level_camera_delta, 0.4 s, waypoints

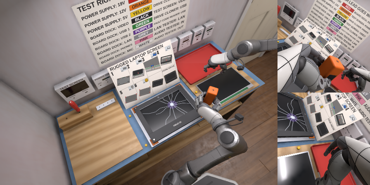R 370 784 606, 12 99 6, -92 9 38, 46, tips 12 8 133, 17 93 134, 6 47 80, -11 43 71. L 274 699 387, 41 35 84, 90 -1 -43, 35, tips 14 -24 134, 25 -75 135, 7 -76 135, -11 -77 131. Base. Camera 1726, -9 85 53, 99 10 0

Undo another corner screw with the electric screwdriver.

R500499499500500500501t500500501i500500500m500500500r500500500 L508518503500503500485t504457483i498525492m499514496r500507498 B500500500
